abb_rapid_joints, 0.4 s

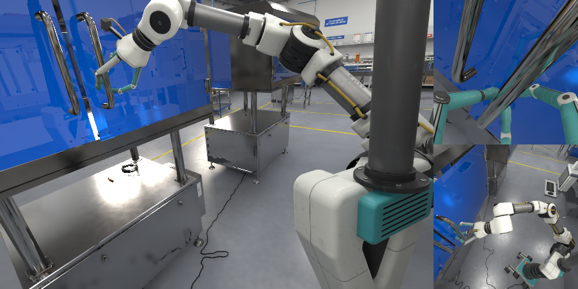R joints 140 -9 -89 56 -79 53 -59, 604 404 714, 60 61 -52, 71 -70 0, 20, tips 0 -16 199, 15 8 199, -14 8 199. Torso joints 236. Base. Camera -137 332 771, 87 -32 -38, -38 -92 -7
MoveAbsJ [139.9,-9.2,-89.5,55.8,-78.9,53.5,-59.3], vmax, fine, tool0;
g_MoveTo 19.9;
Set_thumb [0.0,-16.1,199.1];
Set_index [14.6,8.3,199.5];
Set_middle [-13.9,8.3,199.3];
Set_torso [235.6];
Set_base [0.0,0.0,0.0];

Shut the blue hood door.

MoveAbsJ [138.6,-11.6,-89.3,50.8,-78.4,53.5,-62.6], vmax, fine, tool0;
g_MoveTo 20.6;
Set_thumb [0.0,-16.2,199.0];
Set_index [14.6,7.8,199.3];
Set_middle [-13.8,8.4,199.3];
Set_base [-0.1,0.0,0.0];
